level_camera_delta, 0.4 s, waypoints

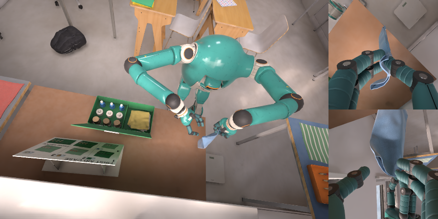R 327 738 261, 74 58 -34, 42 -1 91, 42, tips 0 -30 146, 12 29 147, -12 29 147. L 445 735 253, 12 99 8, 55 0 -83, 0, tips 0 9 146, 12 -5 147, -12 -6 148. Base. Camera 1028, 17 89 43, 98 -18 0

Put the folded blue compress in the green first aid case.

R553538459500500500501t500500500i500500500m500500500 L500500500500500500501t500489497i500508496m500509496 B500500500
